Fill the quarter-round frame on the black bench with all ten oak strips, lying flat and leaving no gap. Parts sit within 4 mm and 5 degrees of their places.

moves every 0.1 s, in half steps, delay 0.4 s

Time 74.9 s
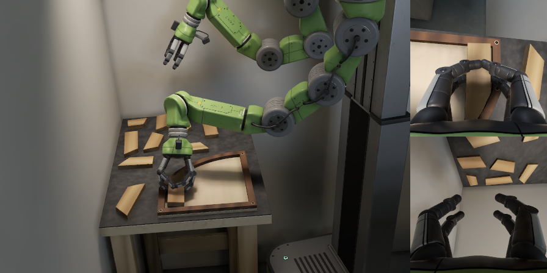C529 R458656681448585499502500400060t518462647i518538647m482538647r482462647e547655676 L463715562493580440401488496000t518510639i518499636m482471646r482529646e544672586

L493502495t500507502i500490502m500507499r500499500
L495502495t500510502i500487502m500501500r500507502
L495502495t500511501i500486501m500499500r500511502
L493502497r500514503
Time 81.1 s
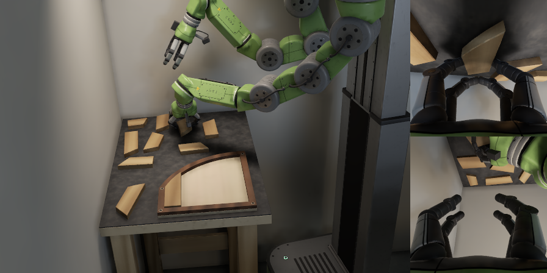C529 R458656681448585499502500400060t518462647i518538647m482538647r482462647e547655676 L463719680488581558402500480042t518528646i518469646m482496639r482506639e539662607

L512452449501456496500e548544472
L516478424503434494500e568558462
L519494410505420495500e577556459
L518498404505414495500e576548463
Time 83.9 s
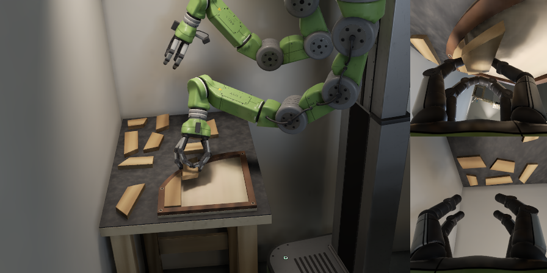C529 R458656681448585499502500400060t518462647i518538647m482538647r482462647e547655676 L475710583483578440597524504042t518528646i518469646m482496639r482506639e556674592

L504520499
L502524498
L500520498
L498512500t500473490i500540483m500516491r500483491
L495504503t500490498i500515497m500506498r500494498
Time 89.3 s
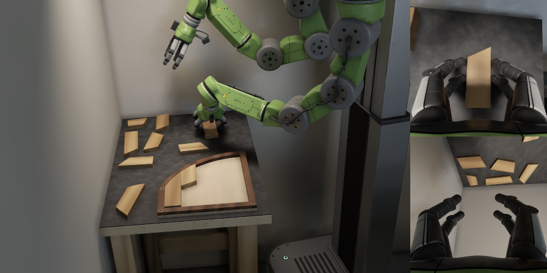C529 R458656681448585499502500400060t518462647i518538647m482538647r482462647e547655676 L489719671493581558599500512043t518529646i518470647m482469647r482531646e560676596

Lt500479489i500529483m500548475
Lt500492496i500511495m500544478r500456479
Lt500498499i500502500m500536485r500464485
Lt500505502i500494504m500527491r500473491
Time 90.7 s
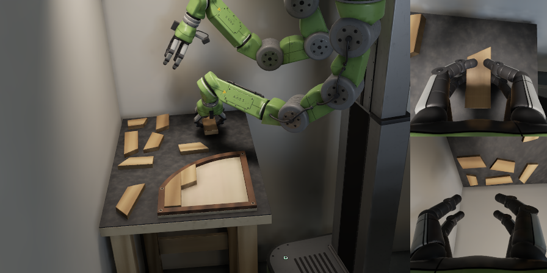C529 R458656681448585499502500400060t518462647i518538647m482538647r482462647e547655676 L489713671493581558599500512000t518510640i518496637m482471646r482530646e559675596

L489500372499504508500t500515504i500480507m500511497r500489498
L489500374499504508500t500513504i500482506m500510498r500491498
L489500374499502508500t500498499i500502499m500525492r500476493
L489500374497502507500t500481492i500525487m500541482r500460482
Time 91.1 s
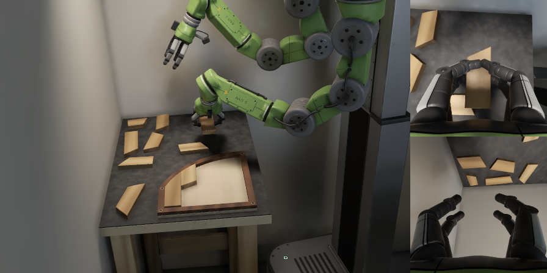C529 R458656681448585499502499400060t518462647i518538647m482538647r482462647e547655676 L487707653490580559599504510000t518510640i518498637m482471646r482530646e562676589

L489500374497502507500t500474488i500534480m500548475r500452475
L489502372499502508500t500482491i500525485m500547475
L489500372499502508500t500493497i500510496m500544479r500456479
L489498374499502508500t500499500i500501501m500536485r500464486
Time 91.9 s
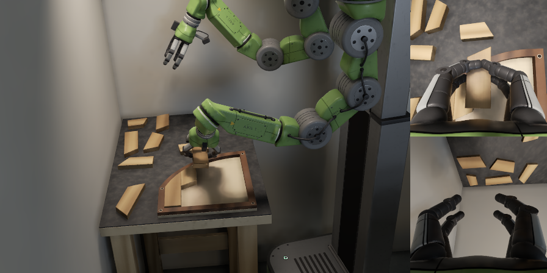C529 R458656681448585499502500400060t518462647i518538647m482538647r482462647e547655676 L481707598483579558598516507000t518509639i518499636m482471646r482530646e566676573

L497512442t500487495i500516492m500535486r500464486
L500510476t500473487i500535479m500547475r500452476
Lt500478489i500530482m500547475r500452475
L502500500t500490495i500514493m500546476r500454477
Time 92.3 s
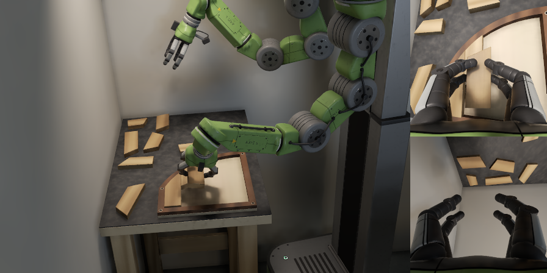C529 R458656681448585499502500400060t518462647i518538647m482538647r482462647e547655676 L478707572480579558598521505018t518520643i518486642m482470646r482531646e561674564

L502498502500500502500t500497499i500504499m500539483r500461483
Lt500503502i500496503m500530489r500469489
Lt500510504i500488506m500521494r500479494
Lt500515505i500479508m500511498r500489498
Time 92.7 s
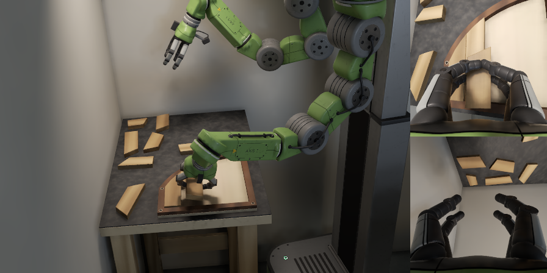C529 R458656681448585499502500400060t518462647i518538647m482538647r482462647e547655676 L478710564479579558597523504000t518509639i518499635m482471646r482530646e560673561

L504504501500500502500t500513504m500510498r500490498
L506510501499502506500t500497499i500503498m500525492r500475492
L506518501t500480491i500527485m500541481r500458481
L504524501500500502500t500474487i500535479m500547475r500452475
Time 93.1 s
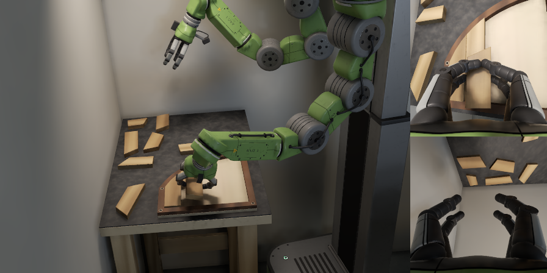C529 R458656681448585499502500400060t518462647i518538647m482538647r482462647e547655676 L478710564478578558597524504001t518512641i518495639m482471646r482530646e560673561

L500522500t500482491i500524486m500547475
L498514500t500493497i500509497m500543479r500456479
L494506499t500500501i500500502m500535486r500465486
L493500497t500506503i500492505m500526492r500474492
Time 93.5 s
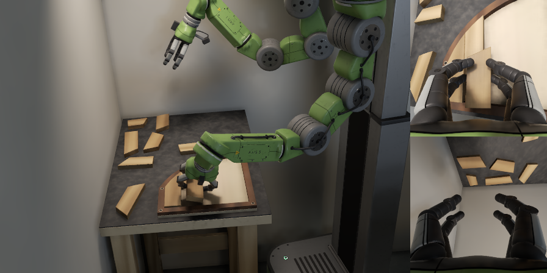C529 R458656681448585499502500400060t518462647i518538647m482538647r482462647e547655676 L478712564477578558597526503010t518516642i518490640m482471646r482530646e562675561

L491498496t500512504i500484507m500516496r500484496
L489498496t500514504i500480507m500511498r500489498
L490498498t500513503i500482505m500507498r500493498
L494498499t500513503i500482504m500499500r500499500
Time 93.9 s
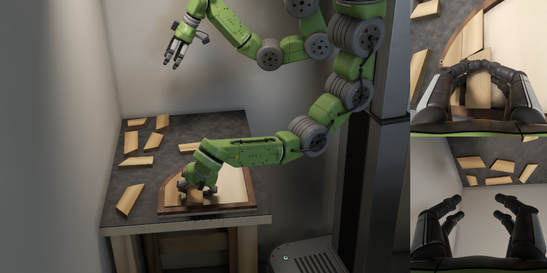C529 R458656681448585499502500400060t518462647i518538647m482538647r482462647e547655676 L478716564477578558597526504000t518509639i518499636m482471646r482530646e561675561

L494500499t500513502i500483502m500492500r500504500
L494498499i500487501m500491501
L492498499m500488501r500503500
L488496498m500487502
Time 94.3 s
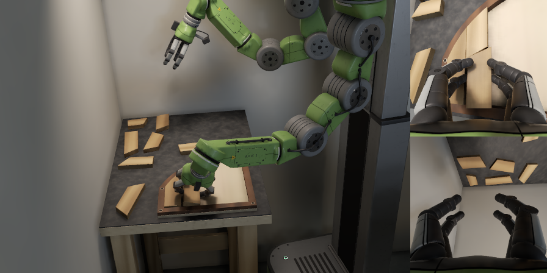C529 R458656681448585499502500400060t518462647i518538647m482538647r482462647e547655676 L475716564477578558597526504027t518524644i518480644m482472646r482532646e559674560

L490496500i500499500
L496496501m500499500
Lm500502500r500498500
Lm500503500r500496500
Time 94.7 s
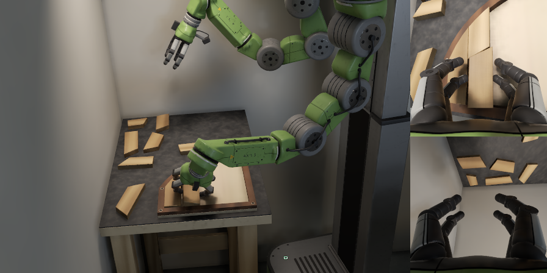C529 R458656681448585499502500400060t518462647i518538647m482538647r482462647e547655676 L474715563477578558597526504056t518536646i518464646m482470645r482537646e558674560

hold
Lr500495500
hold
Lr500495500
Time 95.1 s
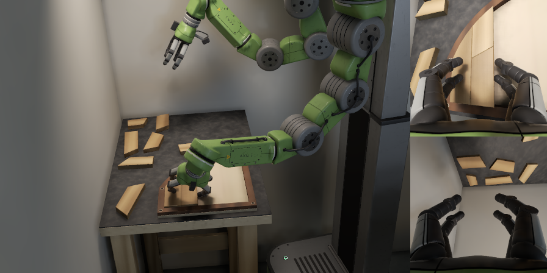C529 R458656681448585499502500400060t518462647i518538647m482538647r482462647e547655676 L472715563477578558597526504057t518537646i518464646m482462646r482540646e556673559

L504496501
L508496501r500494500
L510490502r500494500
L510480500
L501464504498504500500
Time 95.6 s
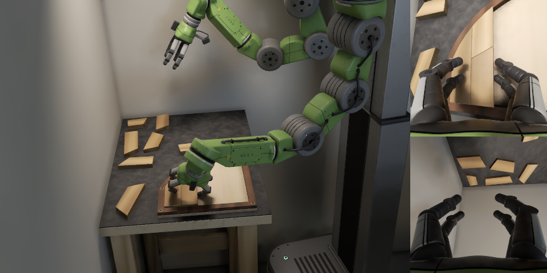C529 R458656681448585499502500400060t518462647i518538647m482538647r482462647e547655676 L472715563477578558597526504057t518537646i518464646m482463647r482539647e556673559

L489444514492510499500r500501500
L471448533480522496500t500501500i500498500m500498500r500504500
L449474554466538496500r500505500
L434496571455548500500
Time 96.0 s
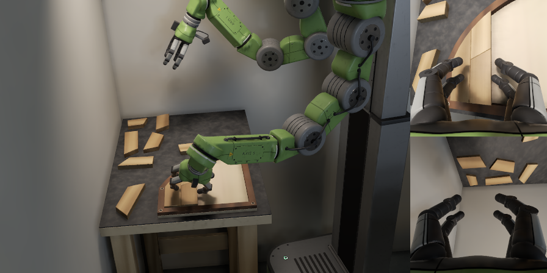C529 R458656681448585499502500400060t518462647i518538647m482538647r482462647e547655676 L474712563477578558596526503057t518537646i518464646m482463647r482533647e558673560

L428502578452554505500
L428504580451556511500
L430504581452558517500
L434506579454560526500
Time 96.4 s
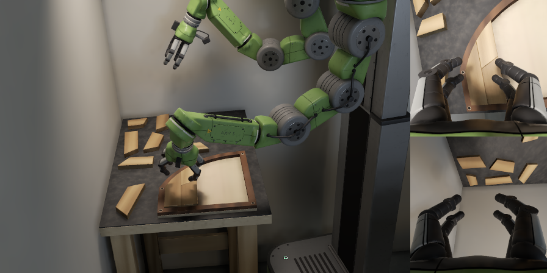C529 R458656680448585499502500400060t518462647i518538647m482538647r482462647e547655676 L465704572490588546595522478059t518537646i518462646m482462647r482536647e547666562

L434506579458560531500
L435508577460560537500
L433510575466562542500
L436510571472562544500
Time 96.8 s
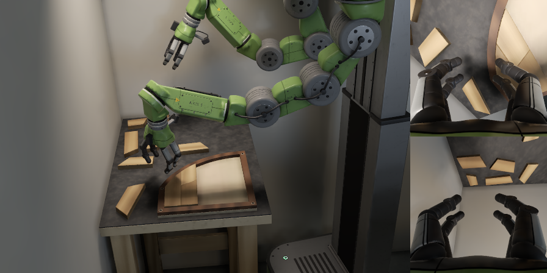C529 R458656681448585499502500400060t518462647i518538647m482538647r482462647e547655676 L449706588495599515574514434060t518538646i518462646m482462647r482538647e531657576

L439508566477560545500
L452506552484550540500
L470504529493532527500
L488502512497516516500
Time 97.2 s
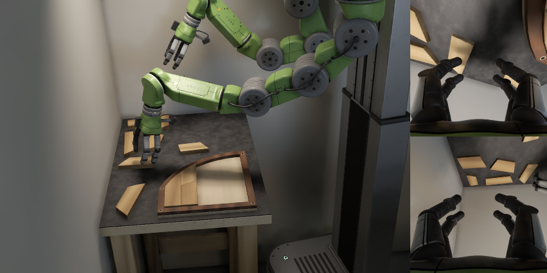C529 R458656681448585499502500400060t518462647i518538647m482538647r482462647e547655676 L434708605470595495533506406060t518538646i518462646m482462647r482538647e528656590

hold
hold
hold
hold
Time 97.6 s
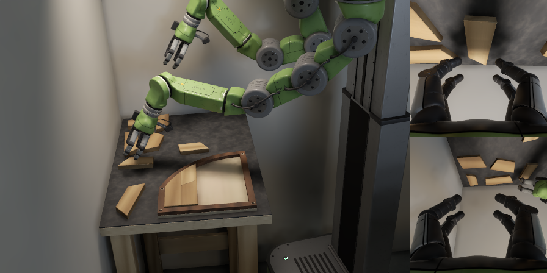C529 R458656681448585499502500400060t518462647i518538647m482538647r482462647e547655676 L424709615449586499502500400060t518538646i518462646m482462647r482538647e530659595

hold
L501508496
L501520496
L503536496502502500500
L503546496t500498500i500503500m500503500r500497500
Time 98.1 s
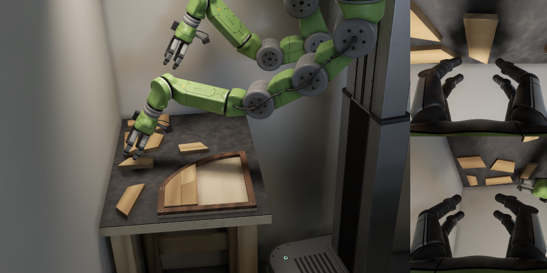C529 R458656681448585499502500400060t518462647i518538647m482538647r482462647e547655676 L424709615447585499501500400060t518538646i518462646m482462647r482538647e531661594

L503538496t500492500i500508500m500508500r500491500
L502522498t500488500i500512500m500512500r500488500
Lt500488500i500512500m500512500r500488500
L504500499t500498500i500504500m500504499r500496499
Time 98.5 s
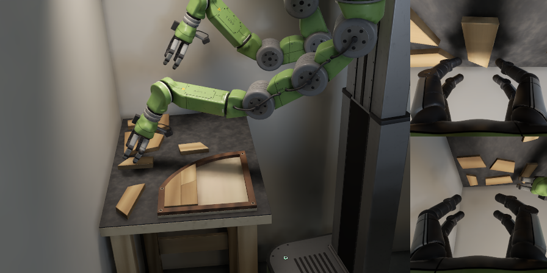C529 R458656681448585499502500400060t518462647i518538647m482538647r482462647e547655676 L423714615447585500500500400060t518538646i518462646m482462647r482538647e531661594

Lt500486495i500523493m500520493r500480493
Lt500472488i500541482m500535483r500465482
Lt500465484i500549474m500541477r500459476
Li500548475m500527485r500473484
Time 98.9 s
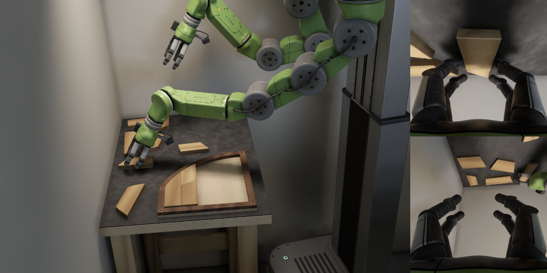C529 R458656681448585499502500400060t518462647i518538647m482538647r482462647e547655676 L423720615447585500500500400046t518530647i518468647m482472647r482528647e531661594

Lt500462483i500552472m500523487r500477487
hold
hold
L502484498
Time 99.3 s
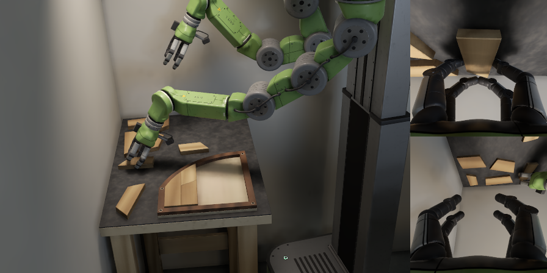C529 R458656681448585499502500400060t518462647i518538647m482538647r482462647e547655676 L423720615447585500500500400043t518528646i518470646m482494638r482505637e531661594

L503468496
L510446492498504500500
L524436482498512500500
L548450460496532501500
L575476439492550500500
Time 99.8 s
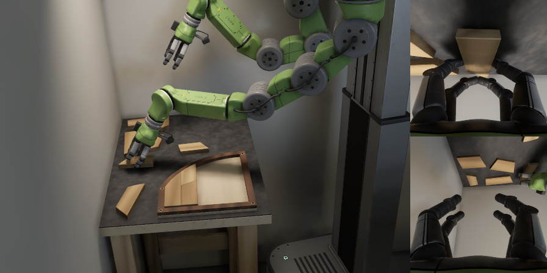C529 R458656681448585499502500400060t518462647i518538647m482538647r482462647e547655676 L423718615447585501500501400042t518528646i518470646m482494639r482504639e532661594

L592492422491562502500
L599498417491568504500t500464484i500551473
L601500417491570504500
L599500417491570504500e560534452
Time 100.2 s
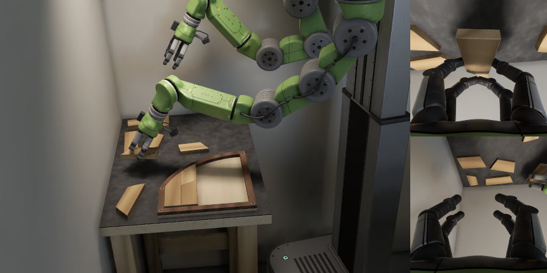C529 R458656681448585499502499400060t518462647i518538647m482538647r482462647e547655676 L431708609447585507483498401042t518528646i518469646m482494639r482504639e537666590

L599500417493570507500e551526457
L601500417493570507500e544518459
L601498417494570509500e533508463
L597500418496570509500e525502466
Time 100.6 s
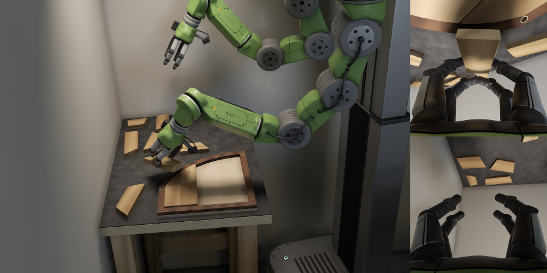C529 R458656681448585499502500400060t518462647i518538647m482538647r482462647e547655676 L452707592453584526438490422042t518528646i518469646m482494639r482504639e553678578

L587508427497562507500e514500468
L575514439497552506500
L548514462499534504500
L522510482500518502500
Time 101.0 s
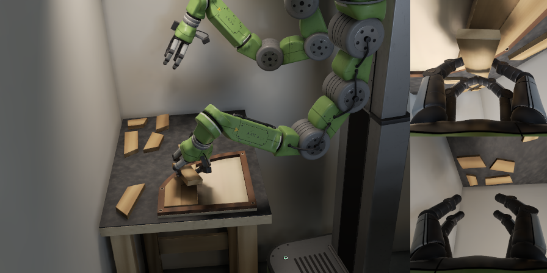C529 R458656681448585499502500400060t518462647i518538647m482538647r482462647e547655676 L474707575465583544409481463042t518528646i518469646m482494639r482504639e564682569

L509506496
hold
hold
hold
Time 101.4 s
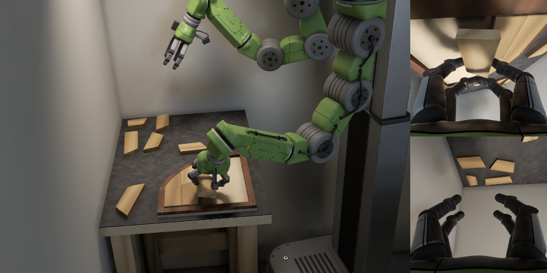C529 R458656680448585499502500400060t518462647i518538647m482538647r482462647e547655676 L487709564477582552403476494042t518528646i518469646m482494639r482504639e567683564

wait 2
L502504502500500502500
L503508505499502506500
L505516505499502506500
L504522503
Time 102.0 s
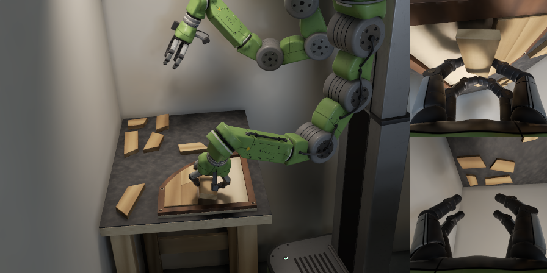C529 R458656681448585499502500400060t518462647i518538647m482538647r482462647e547655676 L487710564478582552403477496042t518528646i518470646m482494639r482504639e567683564

L502524500
L500516498
L497508495
L495502495t500472490i500541483m500518490r500483490
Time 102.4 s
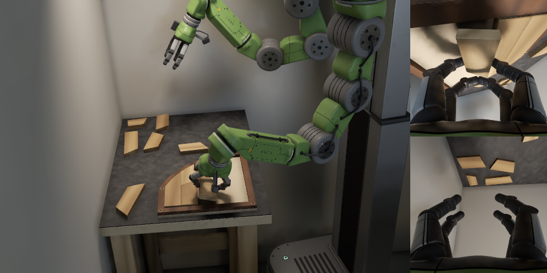C529 R458656681448585499502500400060t518462647i518538647m482538647r482462647e547655676 L487712564476582552404474497042t518528646i518470646m482494639r482504639e569684564

L497500495t500490498i500515497m500507497r500494497
L499500496t500501500i500500501m500500501r500500501
L496500497t500501500i500499500m500499500r500501500
L496498497t500502500i500499500m500498500r500501500
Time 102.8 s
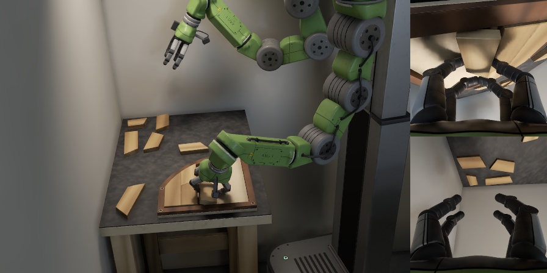C529 R458656681448585499502500400060t518462647i518538647m482538647r482462647e547655676 L487716564476582552404474496042t518528646i518469646m482494639r482504639e569684565

L494496499t500502499i500499499m500498499r500501499
L492494499t500506500i500496499m500492501r500508501
L494494499t500508501i500493500m500479505r500522505
L496494499t500506501i500494500m500477506r500525506
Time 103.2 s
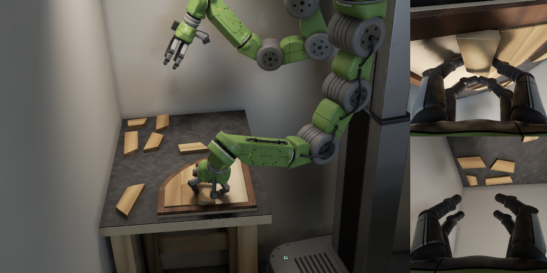C529 R458656681448585499502500400060t518462647i518538647m482538647r482462647e547655676 L486716563476582552404474496047t518530646i518467647m482493641r482506640e568684564

Lt500501501m500480505r500521505
Lr500513502
Li500502500m500494501
Li500505500
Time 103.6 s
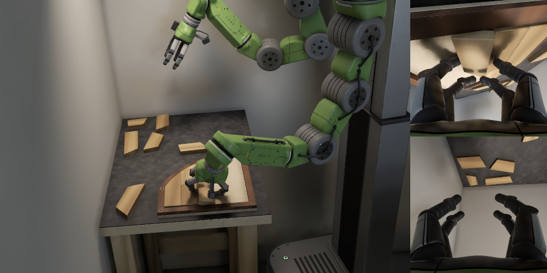C529 R458656681448585499502500400060t518462647i518538647m482538647r482462647e547655676 L485715563476582552404474496058t518535646i518460646m482485642r482513641e567684564

Li500506500m500498500r500502501
Li500505500
L502500502
Li500505500
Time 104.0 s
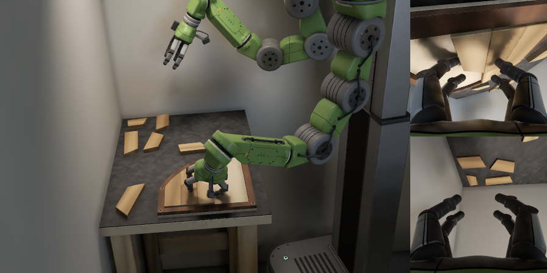C529 R458656681448585499502500400060t518462647i518538647m482538647r482462647e547655676 L484715563476582552404474496063t518536647i518457647m482466647r482534646e566683563

Li500505500
Li500506500
hold
Li500506500
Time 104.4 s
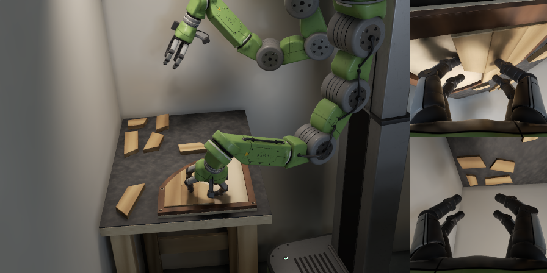C529 R458656681448585499502500400060t518462647i518538647m482538647r482462647e547655676 L484715563476582552404474496060t518536647i518460647m482464647r482537647e566683563

L504498501
L508496501i500507500
L510486502i500506499
L508474501i500505499
L498460500494500499500
L482448499481500494500i500499500
L460456499461500491500t501502500i500495501m500498500r500502500
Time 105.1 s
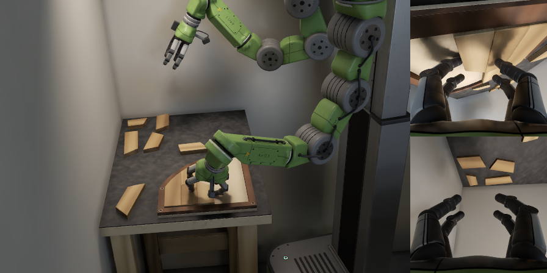C529 R458656681448585499502500400060t518462647i518538647m482538647r482462647e547655676 L485715563476582552404474496057t518536647i518463647m482464647r482537647e567684564

L435486500437502486500
L419506499423504486500i500496500
L413512500417508487500i500498500
L415514498414510490500
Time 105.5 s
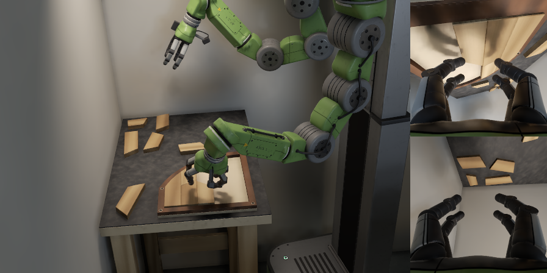C529 R458656681448585499502500400060t518462647i518538647m482538647r482462647e547655676 L485709563476584549403474497052t518536647i518468646m482464647r482537647e564681564

L421514499415512496500i500499500
L437510498431514499500
L462506499455512502500
L482504497475506501500
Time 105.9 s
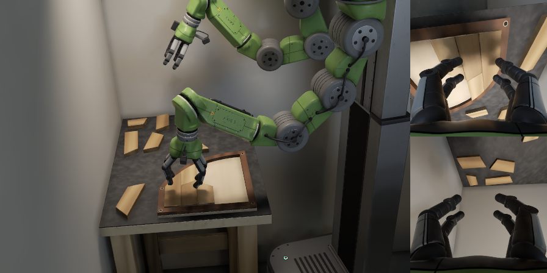C529 R458656681448585499502500400060t518462647i518538647m482538647r482462647e547655676 L468707561488599498401488511059t519538647i518463647m482462647r482538647e546674571

hold
L503502496498502502500
hold
hold
